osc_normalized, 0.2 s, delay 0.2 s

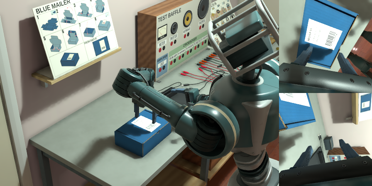R 438 -214 940, 97 2 -25, 25 0 97, 80. L 465 -14 933, 0 1 -100, -99 -12 0, 76. Base. Camera -376 1104 1858, 53 -68 -50, -79 -61 -1

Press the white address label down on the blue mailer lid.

[0.000, 0.000, 0.000, 0.000, 0.000, 0.000, -0.45, -0.004, 0.268, 0.137, -0.005, -0.006, 0.210, -0.45, 0.000, 0.000, 0.000]
